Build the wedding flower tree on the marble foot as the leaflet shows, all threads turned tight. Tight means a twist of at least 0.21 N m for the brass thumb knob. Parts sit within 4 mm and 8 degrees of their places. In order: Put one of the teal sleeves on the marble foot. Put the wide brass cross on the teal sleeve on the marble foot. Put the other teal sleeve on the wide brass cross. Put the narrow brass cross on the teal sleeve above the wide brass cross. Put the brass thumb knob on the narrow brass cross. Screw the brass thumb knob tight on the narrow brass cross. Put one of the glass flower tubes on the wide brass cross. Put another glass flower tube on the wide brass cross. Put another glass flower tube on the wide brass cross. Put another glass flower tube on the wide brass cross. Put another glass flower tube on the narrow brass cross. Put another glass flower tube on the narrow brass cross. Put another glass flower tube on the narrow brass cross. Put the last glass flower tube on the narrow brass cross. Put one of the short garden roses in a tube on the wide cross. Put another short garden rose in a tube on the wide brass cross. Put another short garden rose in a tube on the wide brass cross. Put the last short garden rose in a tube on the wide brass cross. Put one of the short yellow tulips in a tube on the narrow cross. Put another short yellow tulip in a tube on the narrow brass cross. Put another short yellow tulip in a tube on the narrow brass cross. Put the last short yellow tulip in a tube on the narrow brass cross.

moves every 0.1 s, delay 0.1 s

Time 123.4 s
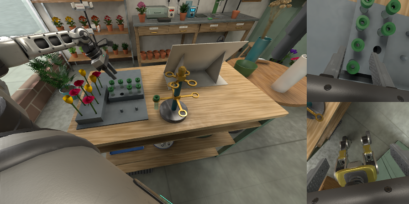C548 R559515283500600500587500450110e600473225 L451588381541591507517500401043e399528312 E530548

L510523502e506500508
L508516502
L505510501
hold
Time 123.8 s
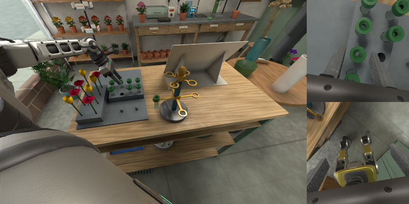C548 R559515283500600500586500450110e600473225 L455596382541591507517500401043e402529315 E530548

hold
hold
L500500500500500499460
L500500500500500499460
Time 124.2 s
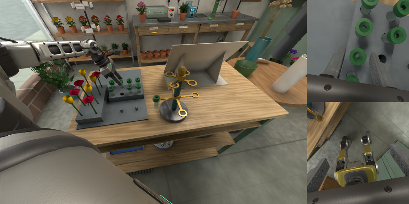C548 R559515283500600500587500450110e600473225 L455597382542591507517500401041e402529315 E530548

L500500500500500500460
hold
hold
hold
L500489500
